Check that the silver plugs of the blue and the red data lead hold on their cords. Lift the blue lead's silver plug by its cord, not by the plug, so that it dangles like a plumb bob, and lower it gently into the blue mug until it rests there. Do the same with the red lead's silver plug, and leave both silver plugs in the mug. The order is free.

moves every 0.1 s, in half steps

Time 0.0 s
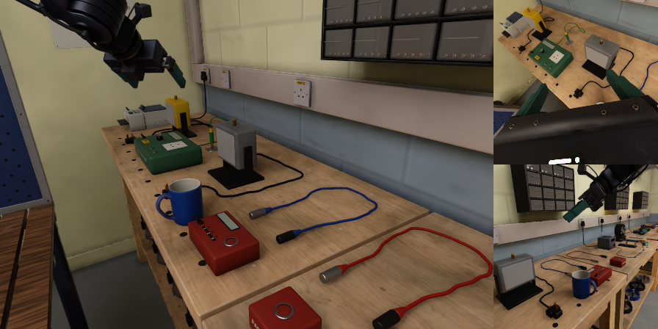C521 R448517440516562577598501479110e337424348

hold
R504502500498502501500
R509504500496504502500
R520510499492508502500
R533514499487512504500
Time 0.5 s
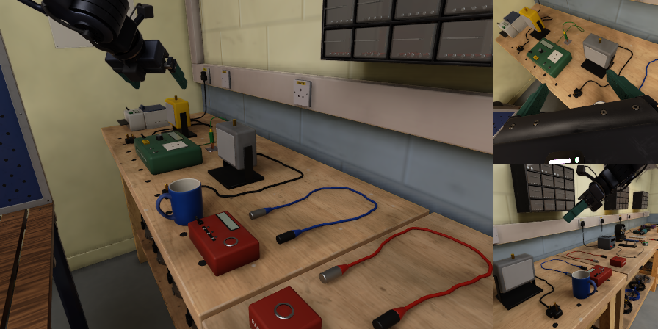C521 R449518439517563576597501477110e338424348

R551522499481518507500
R568530498473524509495
R581538496470530511500
R588542497469532509493
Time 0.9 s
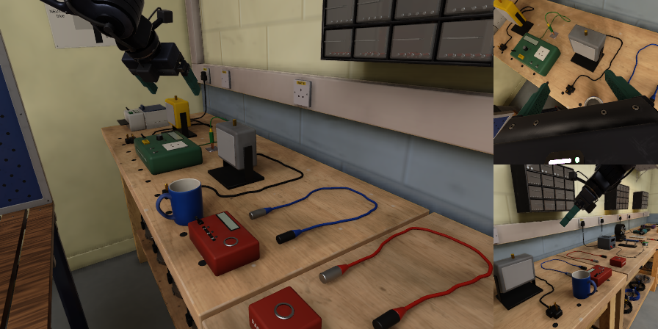C521 R459522439522573564594502465105e344426352

R597546497468536507500
R604550498470536506490
R612554501472538502500
R617558503477540498489
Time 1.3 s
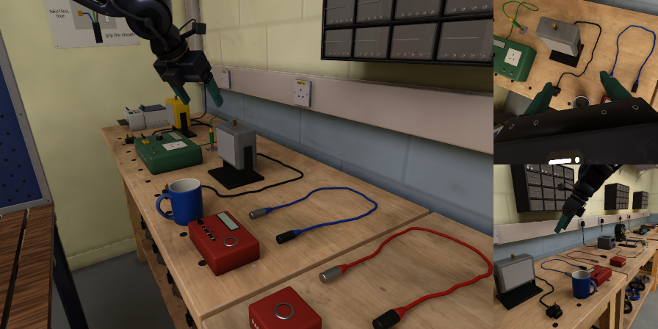C521 R475530439530584546585499447088e354430362

R621562505481540494500e566550597
R625566505487538491489e566556599
R627570509494536487500
R626572512499532485490
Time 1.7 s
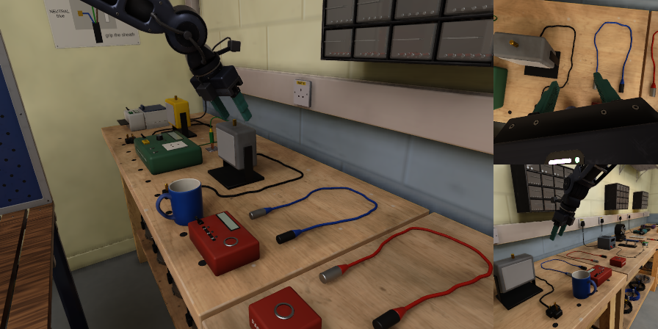C521 R495541440541586531572491431066e366439377

R623576515505528482500
R622580516509524482490
R616586519512520483500
R613590520515518486495
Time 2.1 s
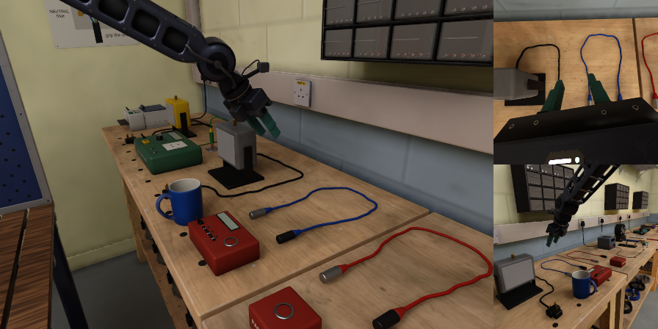C521 R515553442553581527560487421046e379450388

R605594524517514489500
R600598527516510492500
R590600525516506497500
R580600527515504499500
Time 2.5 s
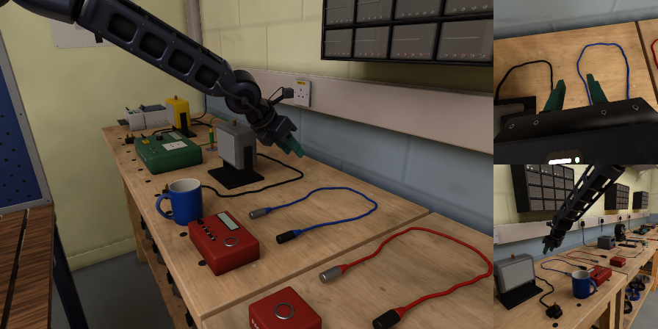C521 R532569447558576530554491416041e394464391

R566590525514502502500
R552578524513502503500
R537558517511500504500
R524540513
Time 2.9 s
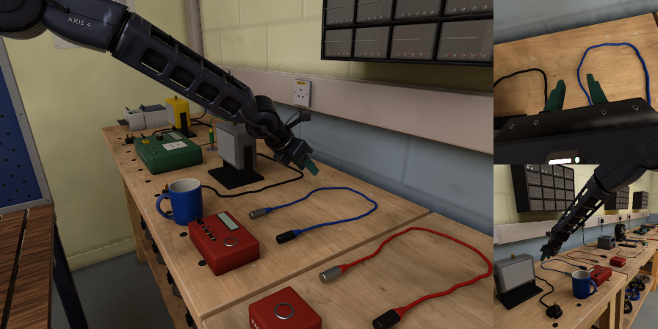C521 R541582451557575534553498415041e407476390

R514524506
hold
hold
hold
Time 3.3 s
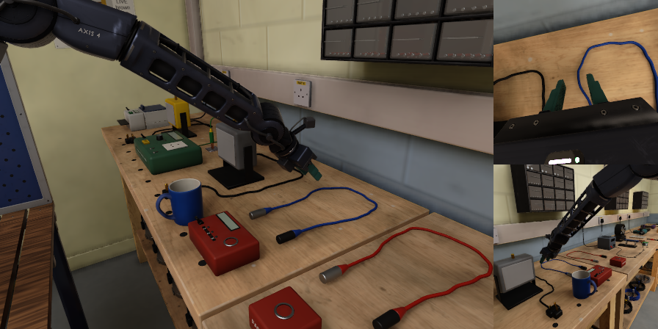C521 R543585452557574536553500415041e410479389

R500500500500500500497
R503506501
R504514503500500500494
R509528505
R514540506
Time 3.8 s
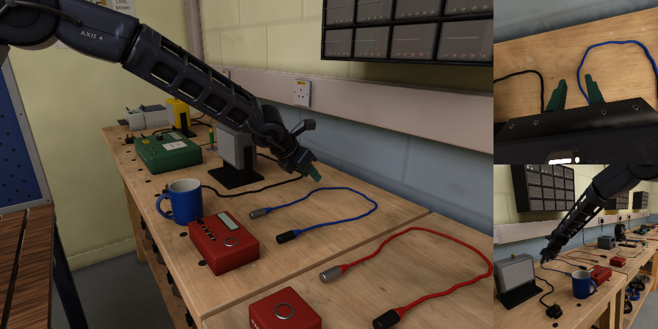C521 R543587452557574536553500415035e411480389

R514548506
R514548506
R509540505
R506532504500500500497
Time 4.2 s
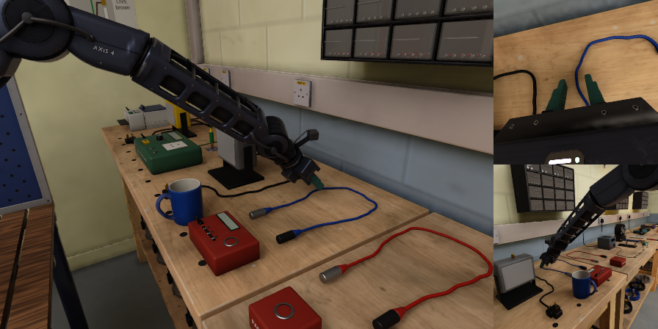C521 R546595453557574535553500415035e414485390

R503522501
R502512499
hold
R500504500
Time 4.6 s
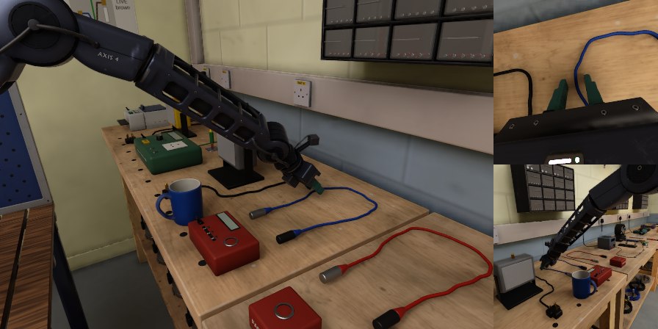C521 R546598453557574536553500415032e415487390

hold
R500504500500500500468
hold
hold
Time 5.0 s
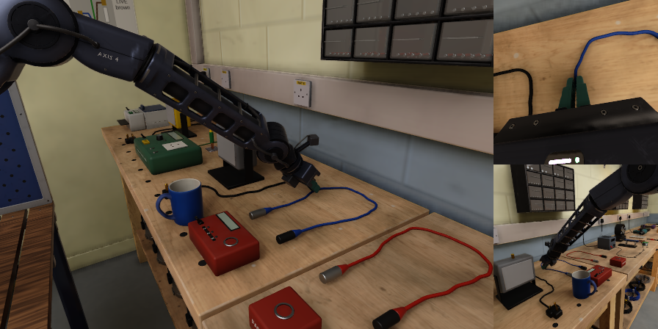C521 R546598453557574536553500416005e416487390

hold
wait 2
R498490496
R495474494
R488444488
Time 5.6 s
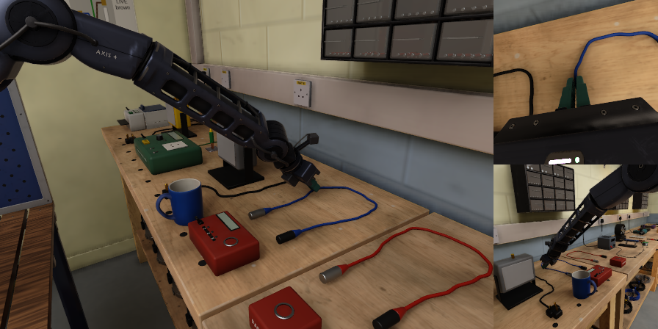C521 R546596453557574536553500415005e415486390

R479418484502500499500
R471394477
R463378469501500497500e441410467
R453372463e432402462
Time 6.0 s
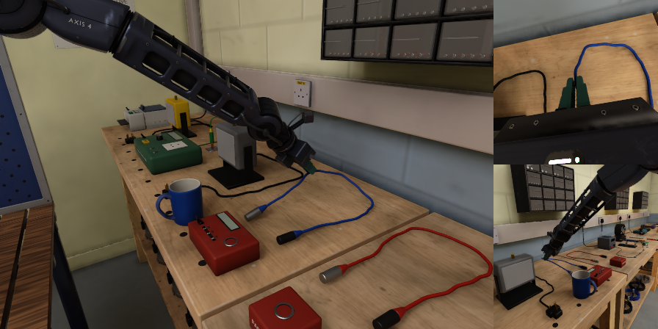C521 R541579449558573536553500415005e408475386

R446374458501500497500
R439384452
R435394449502500499500
R439408454502500499500
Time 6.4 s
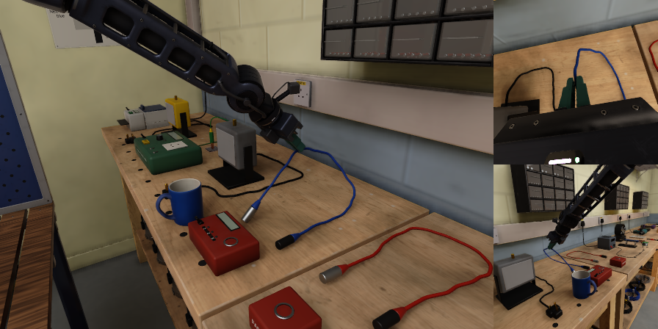C521 R531560441559572537553500415005e396459379

R449422460
R461436470
R471448477
R476454483499500498500
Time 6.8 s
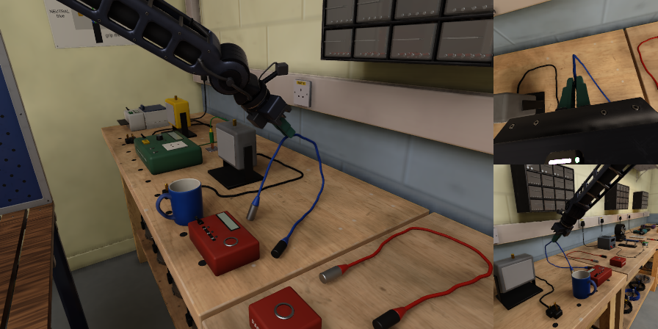C521 R525549436559572537553500415005e387450373

R480456486
R477452489
R476448492
R471440496
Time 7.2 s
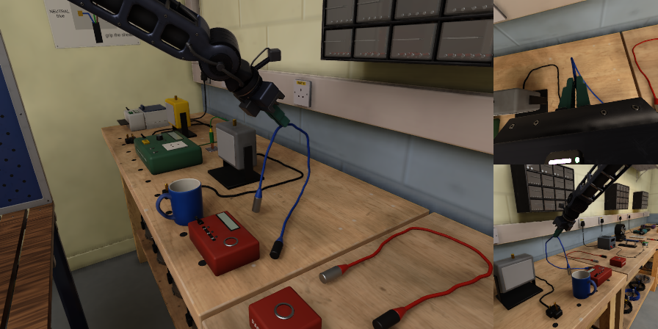C521 R521542434559571537553499416005e382446372

R468432498502500499500
R459426502
R449424505
R437424504500498500500
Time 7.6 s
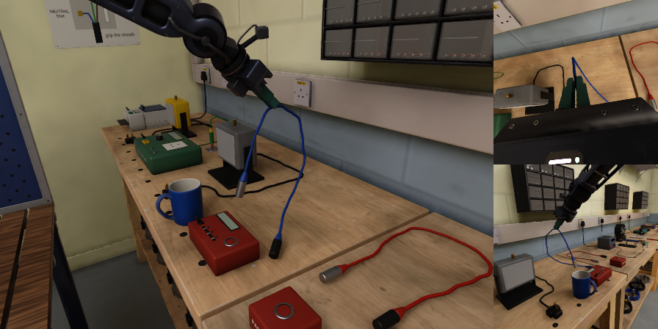C521 R514530434560571538553500415005e373440371

R427426505
R417434503500498500500
R409446505500498500500
R406460504500498500500
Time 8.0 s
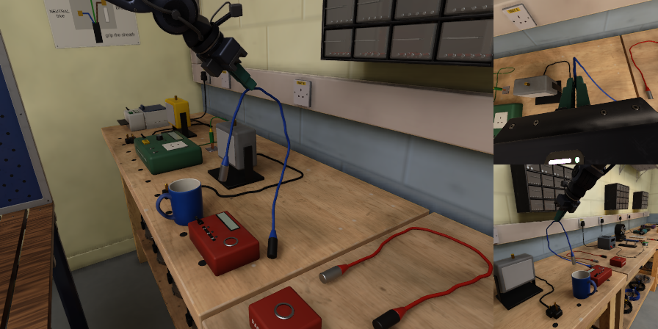C521 R500520435560570539554500416005e360433368

R407474506500498500500
R413486505500498500500
R422494505
R433498504500498500500
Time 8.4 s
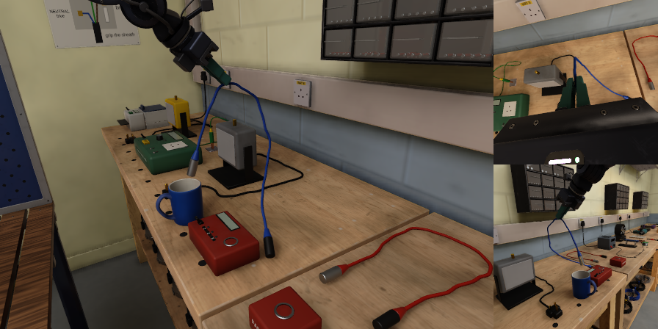C521 R486517436559570539555500417005e348429364

R446500504
R461498502
R474500502500498500500
R485498501
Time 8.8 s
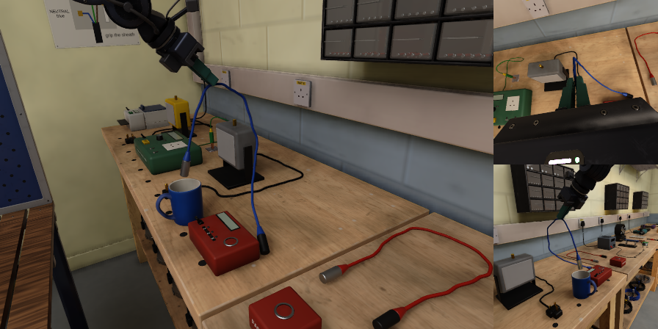C521 R480517436559570540556500417005e343427361

hold
hold
hold
hold
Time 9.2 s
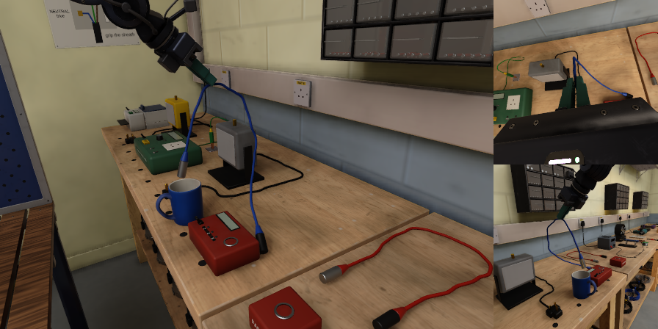C521 R480517437559570540556500417005e342427361

hold
hold
hold
hold
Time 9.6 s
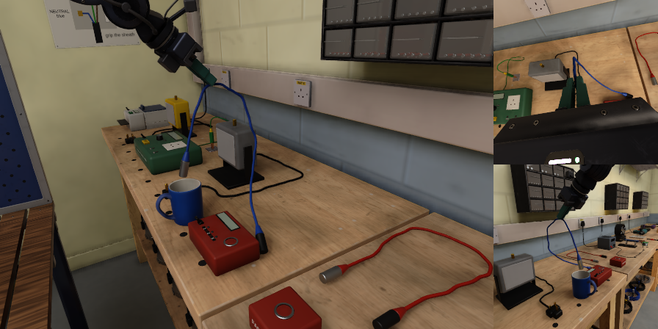C521 R480517437559570540556500417005e342427361

hold
R501504502
R501512502
R502526499
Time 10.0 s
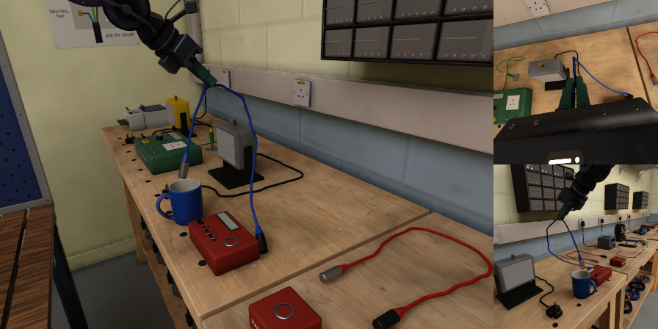C521 R480518437559570540556500417005e343427361

R502538495
R503550492
R503560492
R505568491
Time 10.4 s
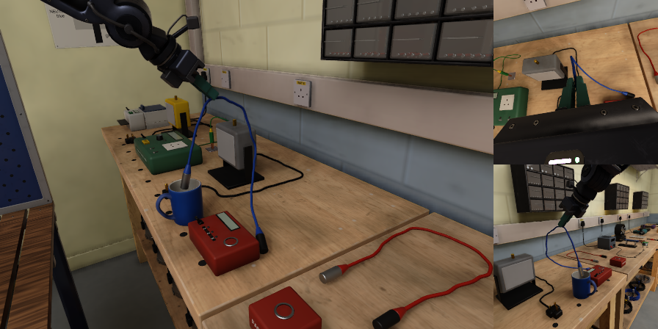C521 R480527436559570540556500417005e346428361

R505572491
R506572490
R504570489
R503562492
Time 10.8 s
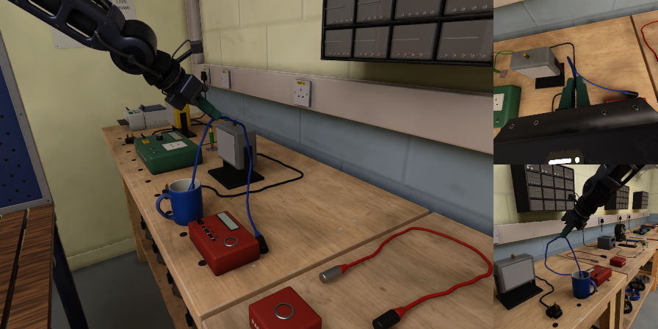C521 R481538434559570540556500417005e352429361

R502554495
R502542499
R503534501
R504528505
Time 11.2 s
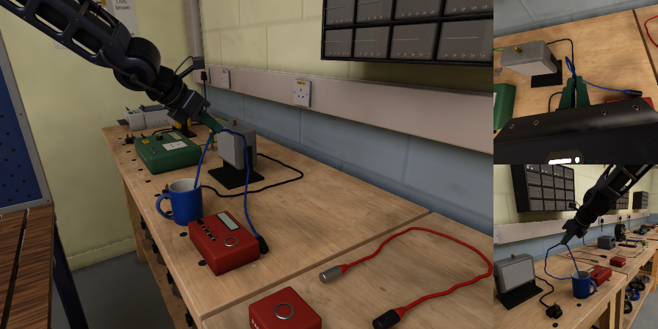C521 R481545434559570540556500417005e358431360

R506522504
R504516505
R505510502
hold
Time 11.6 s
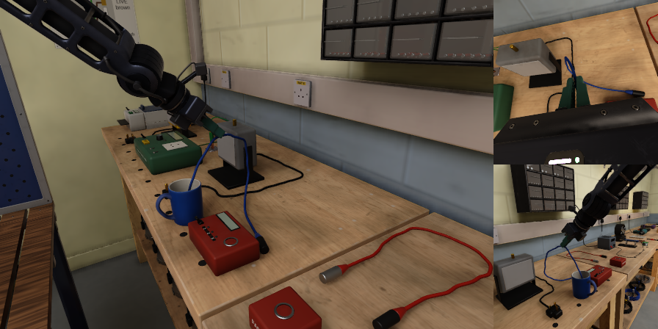C521 R482548435559570540556500417005e361432360

hold
hold
R500502500500500500535
hold
hold
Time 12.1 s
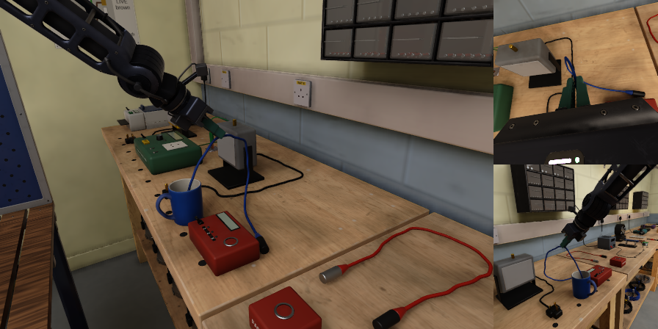C521 R482548435559570540556500417005e361432359

hold
hold
hold
hold
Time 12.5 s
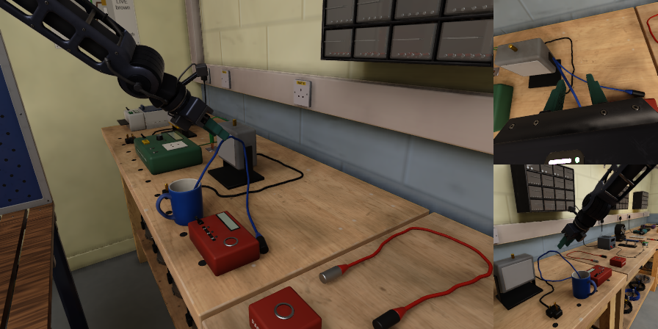C521 R482548435559570540556500417040e362432359

hold
R504490498
R509480496
R522468485500502500500
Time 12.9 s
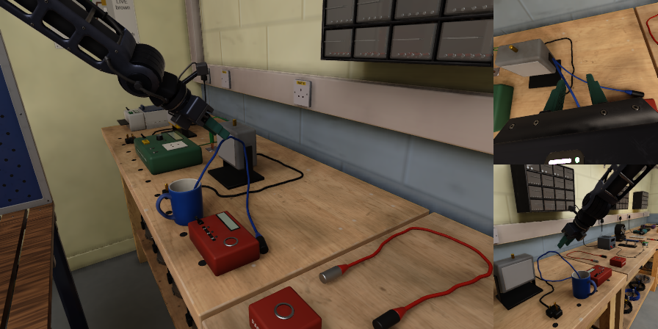C521 R483547434559570540556500417040e361432360

R539458474
R562454458499506498500
R583456446498508496500
R602470434498510496500
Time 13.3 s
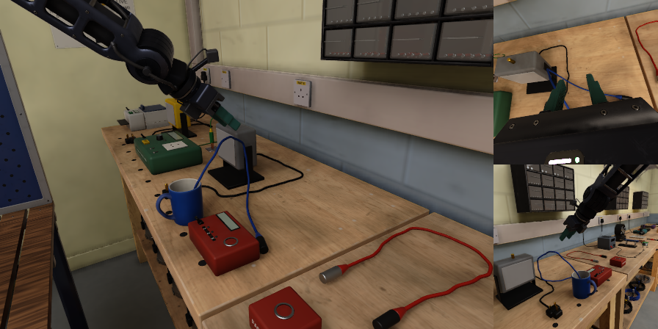C521 R491540429561570538554499416040e361432360

R615486426496512497500
R622506422496512497500
R625518423496512495500
R626532425496512495500e587544500
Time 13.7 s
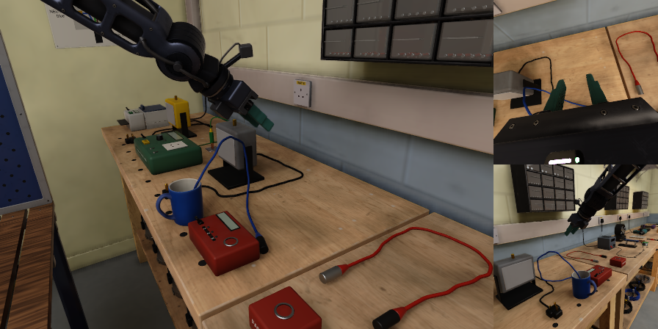C521 R511540417564569533549497413040e370437361

R625542427495510498500e593550499
R622552431495508498500
R621558434496508500500
R619564439496506502500
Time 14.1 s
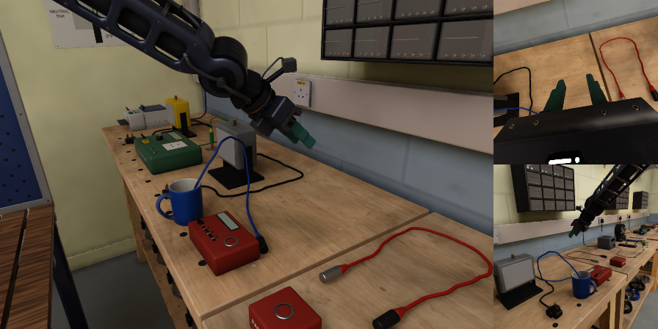C521 R531548405566570528544494411040e386446361

R618570444
R615578448497502504500
R612584456500500504500
R608590465501498506500
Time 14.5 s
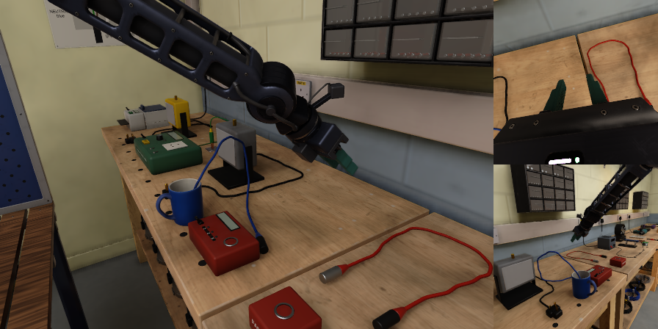C521 R550560397565572526543493410040e403459360

R602594472503498505500
R594596483504498505500
R582594491505498506500
R567586496504498505500
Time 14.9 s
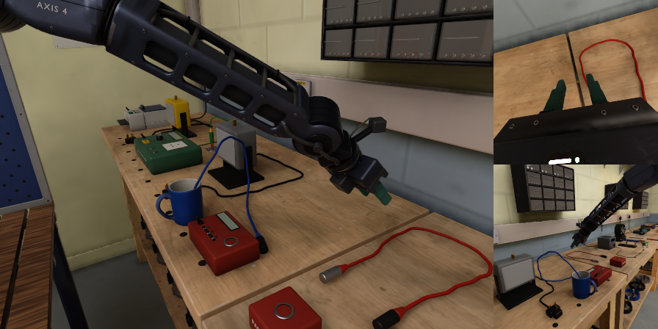C521 R566575393562574528544497410040e419476358

R552572501504498505500
R537552502504498503500
R522534505
R512518505
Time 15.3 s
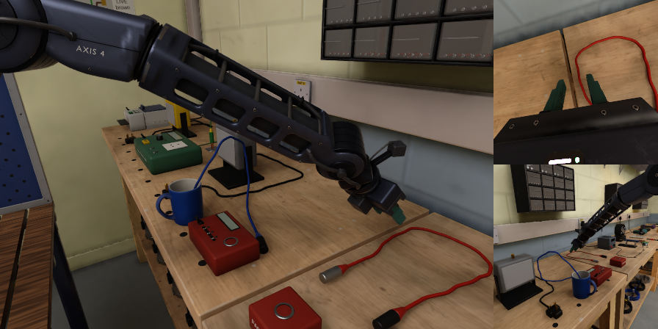C521 R573585393560574530545500411040e426487357

hold
hold
R500500500
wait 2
R503506501500500500497
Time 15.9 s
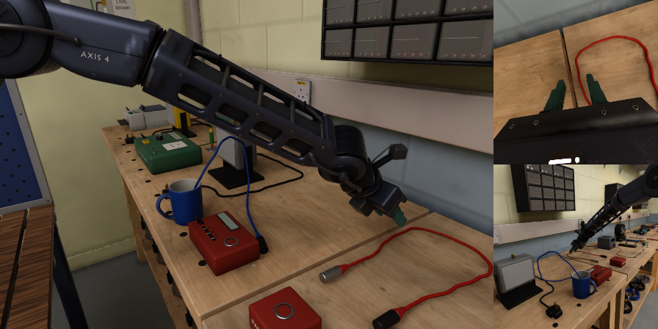C521 R573586394560574530546500411040e427488357

R505514502500500500490
R512528501
R517536503500500500485
R517542503
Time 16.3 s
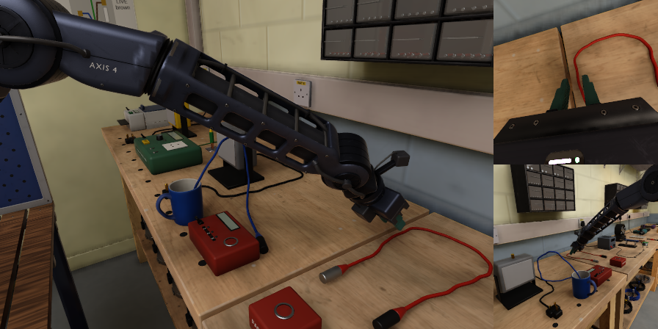C521 R575591394560574530546500411025e429491358

R515542504
R510536502
R507528501
R502520499
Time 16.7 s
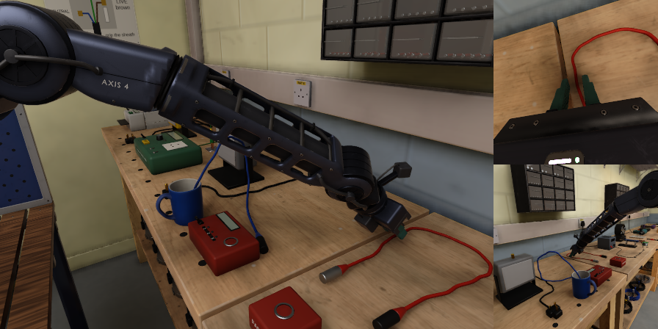C521 R577596394560574530546500411025e432496358

R502514499
hold
R500502500
hold
R500500500500500500475
hold
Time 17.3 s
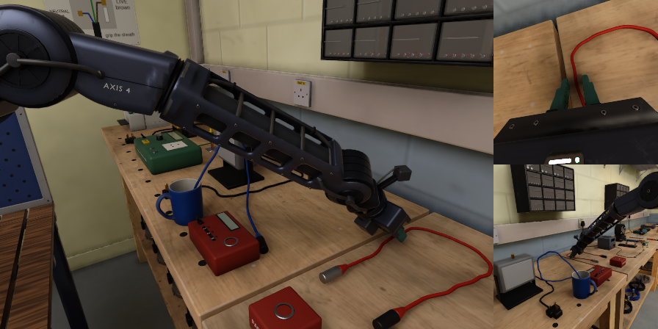C521 R577598394560574530546500411025e432497358

hold
hold
hold
hold
hold
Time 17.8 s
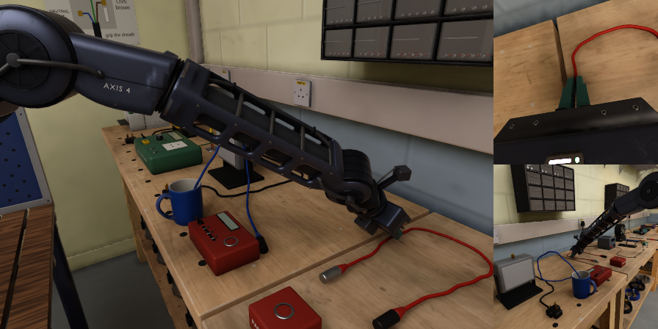C521 R577598394560574530546500411005e432497358

hold
R496488497
R493474495
R486444489501500497500
R479420484e470438475
